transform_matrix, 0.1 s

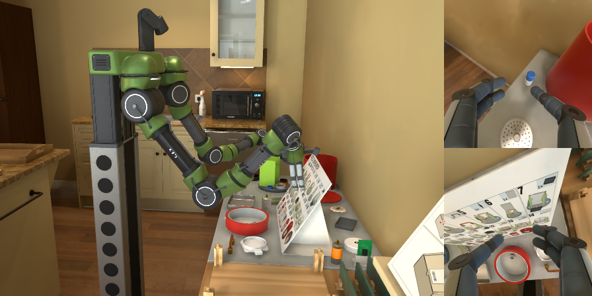R 630 -183 240, 22 13 -97, -18 -97 -17, 46, tips 0 -32 145, 12 31 146, -12 31 146. L 667 621 96, 65 41 -64, 53 -85 0, 41, tips 0 29 145, 12 -28 147, -12 -29 146. Base. Camera 485 -1459 656, -10 97 -23, 99 11 1
right matrix: 0.958 -0.182 0.220 0.630 -0.214 -0.968 0.132 -0.183 0.189 -0.173 -0.967 0.240; gripper: 0.046; thumb: 0.000 -0.032 0.145; index: 0.012 0.031 0.146; middle: -0.012 0.031 0.146
left matrix: 0.545 0.534 0.646 0.667 0.341 -0.845 0.412 0.621 0.766 -0.005 -0.643 0.096; gripper: 0.041; thumb: 0.000 0.029 0.145; index: 0.012 -0.028 0.147; middle: -0.012 -0.029 0.146
base: 0.000 0.000 0.000

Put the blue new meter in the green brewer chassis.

right matrix: 0.946 -0.243 0.215 0.656 -0.272 -0.955 0.120 -0.209 0.176 -0.172 -0.969 0.276; gripper: 0.047; thumb: 0.000 -0.033 0.146; index: 0.012 0.031 0.147; middle: -0.012 0.031 0.147
left matrix: 0.591 0.404 0.699 0.713 0.257 -0.915 0.311 0.623 0.765 -0.004 -0.644 0.096; gripper: 0.035; thumb: 0.000 0.025 0.144; index: 0.012 -0.025 0.146; middle: -0.012 -0.026 0.146
